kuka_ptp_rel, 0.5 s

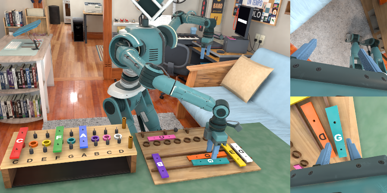R joints 86 38 -105 55 -82 74 156, 588 -339 73, -1 0 -100, 65 -76 -1, 40. L joints 29 112 -16 128 114 -90 29, 283 387 294, 0 0 -100, 0 -100 0, 110. Torso joints 394. Base. Camera 755 -1245 704, -44 80 -41, 86 51 6

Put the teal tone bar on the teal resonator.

R: PTP_REL {A1 -0.55, A2 -0.68, A3 0.05, A4 -0.94, A5 0.09, A6 -0.23, A7 0.17}
L: PTP_REL {A1 -0.05, A2 -0.04, A3 0.01, A4 -0.07, A5 -0.03, A6 -0.01, A7 -0.04}
